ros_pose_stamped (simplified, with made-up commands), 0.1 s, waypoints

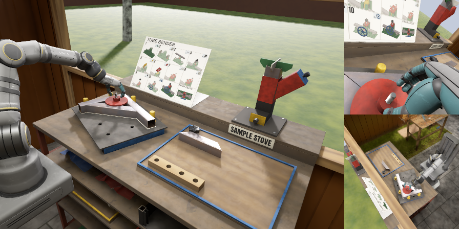R 575 113 119, 26 14 -96, 50 -87 1, 42, tips 13 12 105, 18 66 105, 4 66 105. Base. Camera -133 -716 604, 72 50 -48, 59 -81 4
pose: {position: {x: 0.5754, y: 0.1126, z: 0.1185}, orientation: {x: -0.956, y: -0.256, z: -0.143, w: 0.034}}
gripper: {position: 0.0415}
thumb: {thumb_x: 0.0127, thumb_y: 0.0121, thumb_z: 0.1046}
index: {index_x: 0.0182, index_y: 0.0663, index_z: 0.1053}
middle: {middle_x: 0.0035, middle_y: 0.0661, middle_z: 0.1051}
base: {forward: 0.0000, left: 0.0000, turn_left: 0.000}

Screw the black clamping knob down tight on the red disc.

pose: {position: {x: 0.5753, y: 0.0972, z: 0.1318}, orientation: {x: -0.956, y: -0.254, z: -0.143, w: 0.035}}
gripper: {position: 0.0529}
thumb: {thumb_x: 0.0127, thumb_y: 0.0043, thumb_z: 0.1046}
index: {index_x: 0.0182, index_y: 0.0737, index_z: 0.1053}
middle: {middle_x: 0.0035, middle_y: 0.0735, middle_z: 0.1051}
base: {forward: 0.0000, left: -0.0009, turn_left: 0.000}
